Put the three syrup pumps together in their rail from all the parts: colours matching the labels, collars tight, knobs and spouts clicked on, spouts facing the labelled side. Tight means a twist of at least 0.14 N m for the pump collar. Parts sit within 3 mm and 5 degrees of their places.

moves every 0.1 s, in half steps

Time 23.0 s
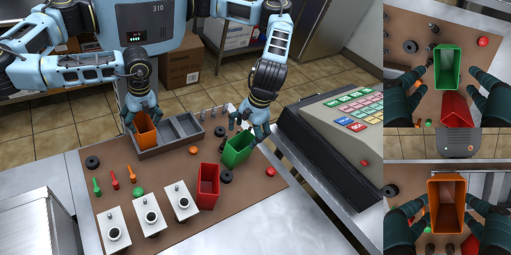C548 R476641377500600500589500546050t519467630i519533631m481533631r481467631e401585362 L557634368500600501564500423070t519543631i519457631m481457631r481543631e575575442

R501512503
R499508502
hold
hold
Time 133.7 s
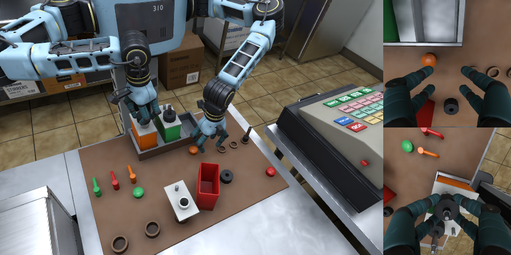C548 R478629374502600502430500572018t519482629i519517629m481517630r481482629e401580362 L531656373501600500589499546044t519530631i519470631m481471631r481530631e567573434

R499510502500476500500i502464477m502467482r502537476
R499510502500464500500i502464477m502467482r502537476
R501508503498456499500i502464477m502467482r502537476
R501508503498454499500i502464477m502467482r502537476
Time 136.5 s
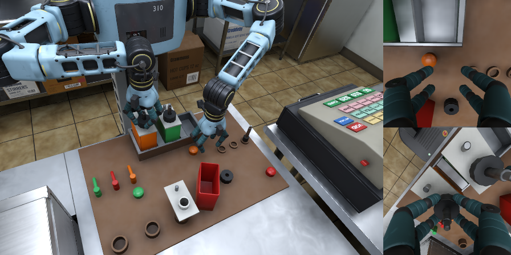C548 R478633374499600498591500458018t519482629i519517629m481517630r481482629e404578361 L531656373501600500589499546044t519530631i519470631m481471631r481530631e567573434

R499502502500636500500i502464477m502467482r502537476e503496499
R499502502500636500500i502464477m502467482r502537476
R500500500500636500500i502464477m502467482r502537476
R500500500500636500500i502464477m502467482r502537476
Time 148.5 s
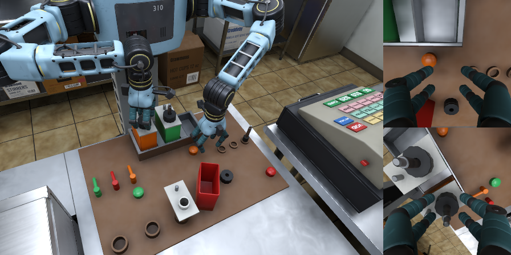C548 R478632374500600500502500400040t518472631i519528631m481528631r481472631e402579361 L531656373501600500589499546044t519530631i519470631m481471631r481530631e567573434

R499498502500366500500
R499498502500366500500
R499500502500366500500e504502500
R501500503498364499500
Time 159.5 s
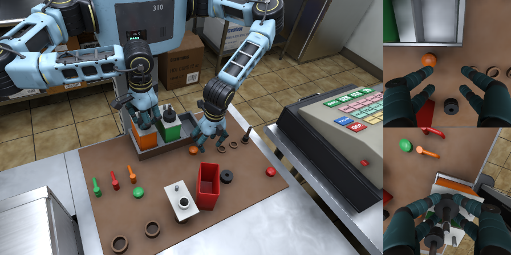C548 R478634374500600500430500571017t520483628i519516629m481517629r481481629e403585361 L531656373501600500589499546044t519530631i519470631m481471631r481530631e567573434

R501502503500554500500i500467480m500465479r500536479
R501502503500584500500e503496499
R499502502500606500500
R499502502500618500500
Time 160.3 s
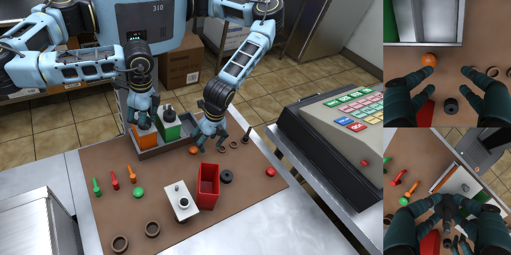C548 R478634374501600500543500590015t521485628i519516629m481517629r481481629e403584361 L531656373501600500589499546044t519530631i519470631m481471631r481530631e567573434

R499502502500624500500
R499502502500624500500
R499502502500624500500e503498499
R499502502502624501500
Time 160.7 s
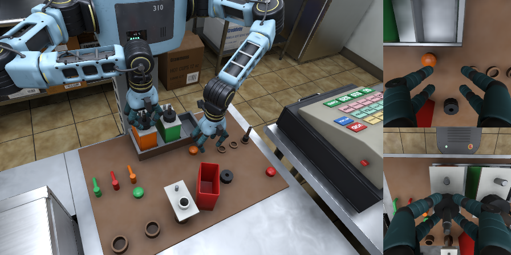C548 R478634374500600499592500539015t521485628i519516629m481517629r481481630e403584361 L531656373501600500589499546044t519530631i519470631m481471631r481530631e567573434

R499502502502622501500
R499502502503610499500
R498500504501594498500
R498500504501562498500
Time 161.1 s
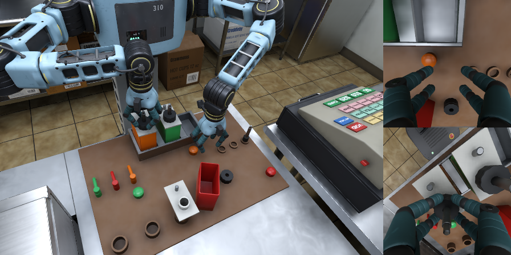C548 R478634374500600500598500480009t520488627i519513628m481519630r481481630e403584361 L531656373501600500589499546044t519530631i519470631m481471631r481530631e567573434

hold
Rt499515493i500471482r500536479
Rt499514493i500471482m500464479r500535480
R499504502
Rm500466480r500534481
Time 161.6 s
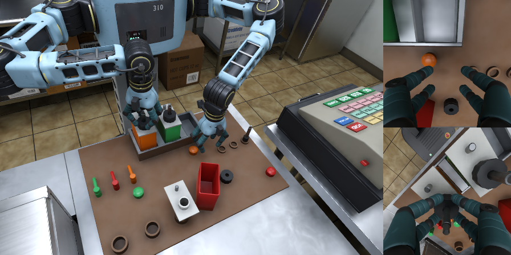C548 R478634374500600500596500474011t520487627i519514629m481518630r481481630e403584361 L531656373501600500589499546044t519530631i519470631m481471631r481530631e567573434

R499504502500508500500t499508497i500484493m500481493r500518493 L488496496
R499502502t500501500i500500501m500501500r500501500 L469494486
Rt500498500i500502500m500502500r500498500 L455494479
Rt500497500i500504500m500504500r500496500 L451500477
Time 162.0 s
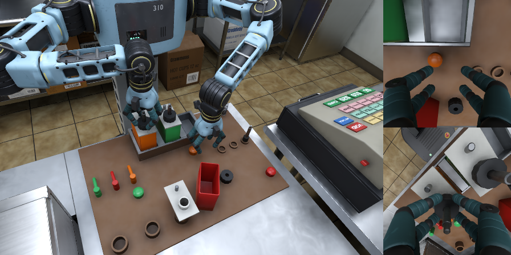C548 R478634374500600499596500472015t520485628i519516630m481521631r481480630e403584361 L527655371501600500589499546044t519530631i519470631m481471631r481530631e564573432

Rt499492501i500509500m500506500r500493500 L462504482
Rt499489503i500511501m500507500r500491501 L478504491
R499488502t499487503i500511501r500492501e497488501 Le494506495
R499466502t499494502i500505501m500502501r500497501
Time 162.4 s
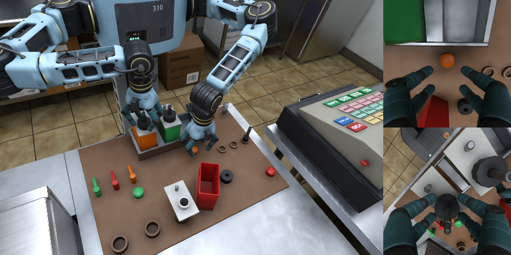C548 R478634374500600500596500471037t519474630i519527631m481528631r481472630e403584361 L522656369501600501589499546044t519530631i519470631m481471631r481530631e561574429

R498438495500494500500t499500501i500500501m500498501r500502501
R493414483500484500500i500498500
R488414462498476499500t500501500i500499500m500499500r500501500
R481434441498474499500t500507498i500488497m500488497r500511497
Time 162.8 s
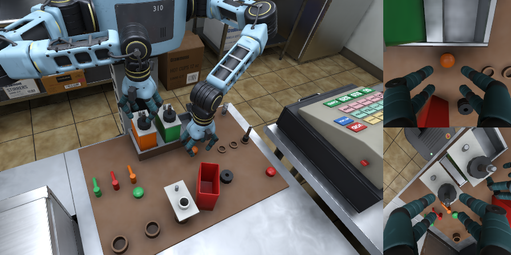C548 R477622371501600500597499478038t518473631i519527631m481526631r481473631e402579362 L522656369501600500589499546044t519530631i519470631m481471631r481530631e561574429

R473470421496470498500t500504500i500495500m500496500r500504500
R465504403496468500500t500508498i500487497m500486496r500513497
R452528394496464500500t500499501i500501501m500501501r500499501
R437540395495464502500t500499501i500503501m500504501
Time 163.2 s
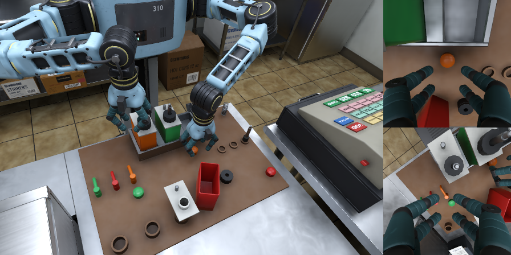C548 R472620355502600499600498496021t518480630i519517629m481516629r481482630e396580363 L522656369501600500589499546044t519530631i519470631m481471631r481530631e561574429

R420544407493462501500m500506502e436514523
R405546419493462501500
R401554435494462499500
R405572448495462502500
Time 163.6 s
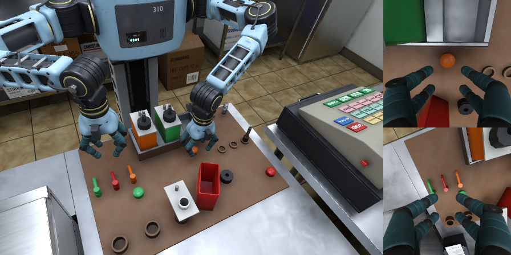C548 R457628340503600496598498519028t518478631i519522631m481522631r481478631e384583368 L522656369501600500589499546044t519530631i519470631m481471631r481530631e561574429

R423592462495462502500
R444608473495462502500 L501500503
R467606485495468502500
R482590495495478502500
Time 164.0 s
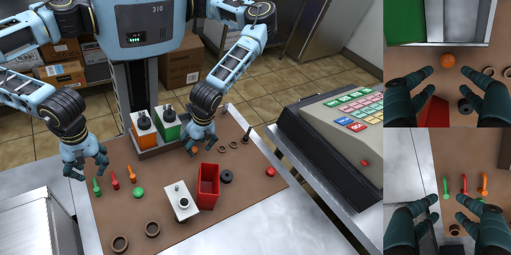C548 R446642334503600495592499538028t518478631i519522631m481522631r481478631e376588373 L522656369501600500589499546044t519530631i519470631m481471631r481530631e561574429

R495560502496486500500
R498532504
hold
hold
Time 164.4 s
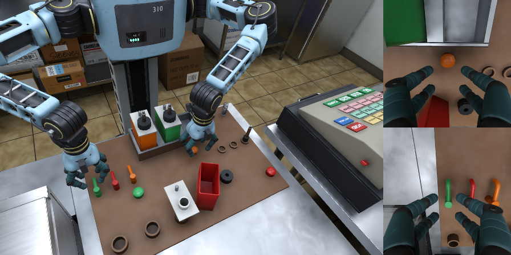C548 R445653334504600494589500546028t518478631i519522631m481522631r481478631e375590373 L522656369501600500589499546044t519530631i519470631m481471631r481530631e561574429

hold
hold
hold
R504498502
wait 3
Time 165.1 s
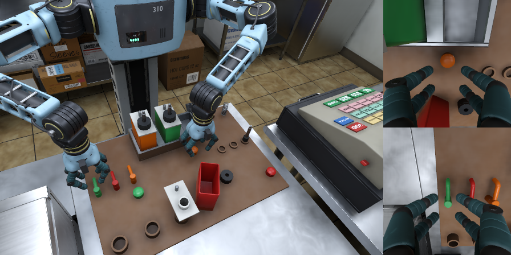C548 R445653334504600493589500546028t518478631i519522631m481522631r481478631e376590373 L522656369501600500589499546044t519530631i519470631m481471631r481530631e561574429

L502510505
L502520505499500502500
L501532507
L502538505
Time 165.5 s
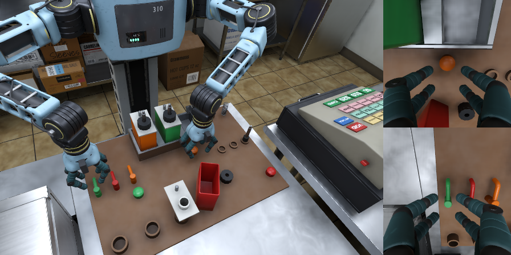C548 R445653334504600493589500546028t518478631i519522631m481522631r481478631e376590373 L522660369500600500589500546044t519530631i519470631m481471631r481530631e561576429

L502540505
R501498503 L500538504t500495500i500505500m500506499r500494500
L501528503t500489500i500511500r500489500
L501520503m500505500r500493500
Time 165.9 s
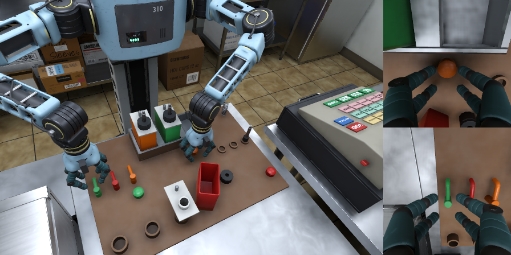C548 R445653334504600493589500546028t518478631i519522631m481522631r481478631e376590373 L522666369500600500589500546031t519523631i519476631m481475631r481523631e561579428

Lt500496500i500504500m500504500r500495500
Lt500501500i500499500m500504500r500497500
Lt499500500i500501500m500502500r500499500
L501502503t500489497i500517495m500515495r500485495
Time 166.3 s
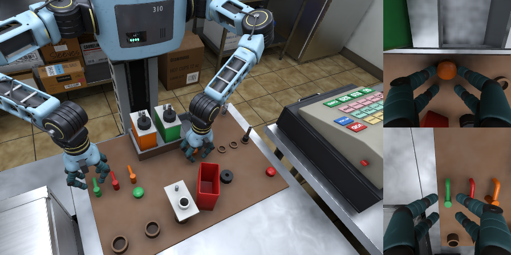C548 R445653334504600493589500546028t518478631i519522631m481522631r481478631e376590373 L522667370500600500589500546030t518522631i519476631m481479631r481520631e561580428

Lt500479492i500532486m500529487r500471486
Lt500473487i500540477m500535479r500464478
L501498503t500477490i500535482m500520489r500480488
L501492503t500482493i500530486m500511494r500489494
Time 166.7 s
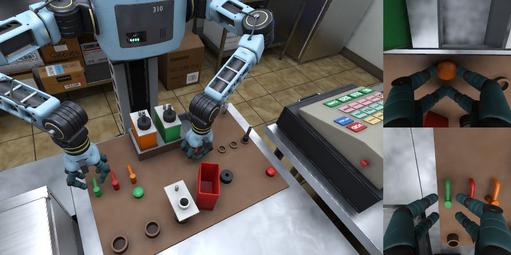C548 R445653334504600493589500546028t518478631i519522631m481522631r481478631e376590373 L522667370500600500589500546025t518519630i519478631m481494625r481504625e561580428

L501472503t500485495i500526489m500507497r500492497
L499446502t500486496i500524491m500505498r500495498
L496412503500504500500t500488496i500521492m500503499r500496498
L492386503500510500500t500489496i500519493m500502499r500498499e502442510
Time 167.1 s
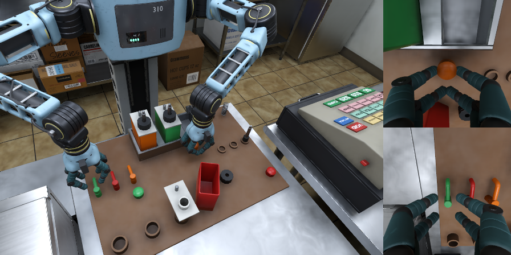C548 R445653334504600494589500546028t518478631i519522631m481522631r481478631e376590373 L522659369500600500589500545026t518520630i519478631m481493626r481505626e562576429

L481370501500514500500t500490497i500517494m500500499r500500499
L470366500500516500500t500491497i500516495m500499500r500501500
L451370499503518499500i500515495
L434378497503518499500t500490497i500517494m500501500r500499500
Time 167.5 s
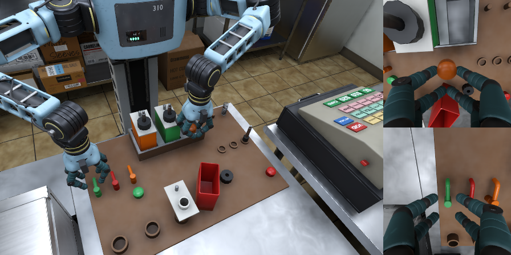C548 R445653334504600493589500546028t518478631i519522631m481522631r481478631e376589373 L516634369500600500593500536026t518521630i519478631m481492626r481507626e560565430

L411394497503518499500t500489496m500502499r500498499
L395410497500516500500i500518493
L385426496500516500500r500498499
L385438496500516500500m500502499
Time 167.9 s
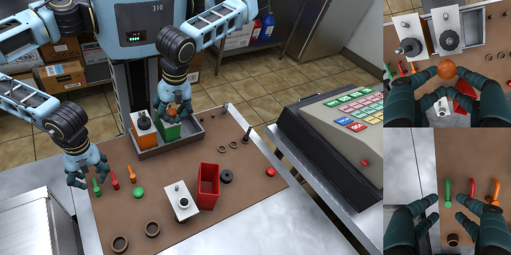C548 R445653334504600493589500546028t518478631i519522631m481522631r481478631e376589373 L498619368501600500596499526026t518520630i519478631m481492626r481506626e549559426

L402458498500514500500t500488497i500520493m500503499r500497499
L428476501t500487496i500521492m500504498r500496498
L459490501499504502500
L483496502t500488496i500520493m500503499
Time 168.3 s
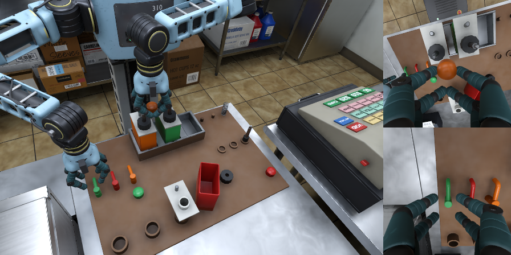C548 R445653334504600493589500546028t518478631i519522631m481522631r481478631e376589373 L486615367501600501598499521026t518520630i519478631m481493626r481506626e539557422

Li500519493r500497499
hold
hold
Lt500489496m500502499r500498499
R501504503 L497500505t500489497i500518494m500501500r500499500
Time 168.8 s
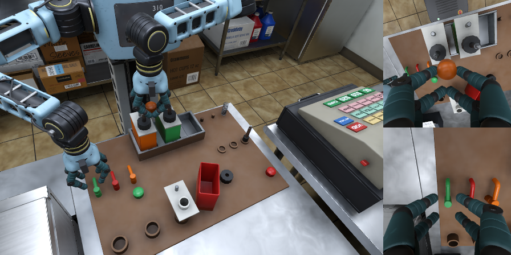C548 R445653334504600493589500546028t518478631i519522631m481522631r481478631e376589373 L485615367501600500598499521026t518520630i519478631m481492626r481506626e538557422

R503514504 L489504508
R504526505 L481506510
R504536505501500503500 L474510511i500517494
R503540504 L474510511499500502500
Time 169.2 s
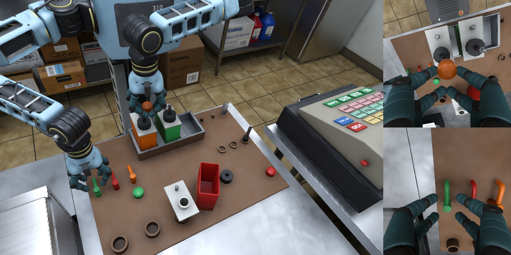C548 R446658334503600494589500546028t518478631i519522631m481522631r481478631e377590372 L482616368501600500598499521026t518521631i519478631m481492627r481506626e537557422

R501538503 L477508510t500491497i500515495m500499500r500501500
R500532504t500505500i500496500m500495500r500505500 L486506509
R501522503 L494508508i500514495
R501514503t500505500i500496500m500495500 L498508504i500515495m500501500
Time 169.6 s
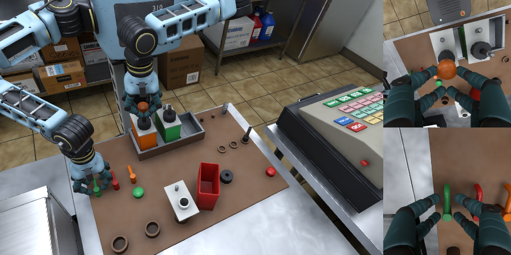C548 R446663334503600494589500546021t518482631i519519631m481518631r481481631e378592372 L479618369500600500598500521026t518521630i519478631m481491627r481507626e536558421

Rt500505500i500496500m500495500r500505500 L501508503t500489497i500517494m500502499r500498499
Ri500496500 L501508503i500518494m500503499r500497499
Rt500501500i500499500r500501500 L501510503
Rt500504498i500493498m500492497r500507497 L501510503m500501499r500499499
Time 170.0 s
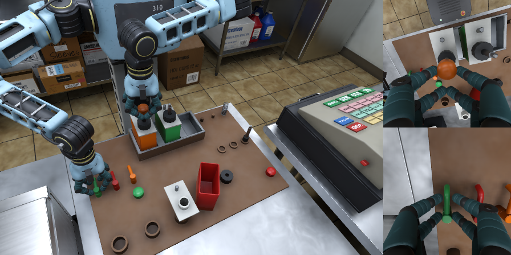C548 R446664334503600494589500546014t518486631i519516631m481516632r481484631e378592372 L479620369500600500598500521026t518520631i519478631m481492626r481506626e536559421

Rt500508496i500487494m500484493r500515494 L501510503t500490497i500517495
Rt500510495i500484493m500482491r500517492 L501510503t500491497i500516495m500499500r500501500
Rm500482492r500517493 L500508504
Rt500508497i500487494m500480491r500520491 L502508505
